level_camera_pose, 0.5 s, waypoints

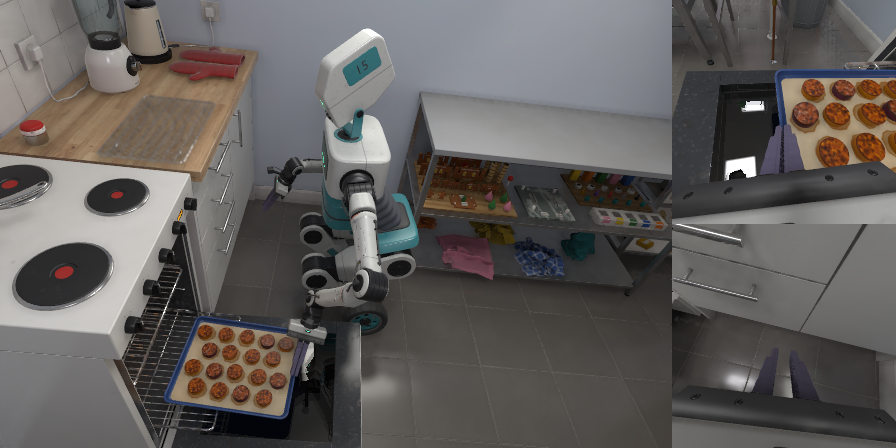R -196 1249 1471, -48 87 -4, -7 0 100, 21. L -5 1335 717, -22 75 -62, -97 -20 10, 3. Base. Camera 1669, 7 67 74, 99 -10 0
R451812618452587496493500600021 L499834429478575438403480510003 B500500500

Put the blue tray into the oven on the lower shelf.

R451812617452587496492500600021 L504834428480575437402480507000 B500500484
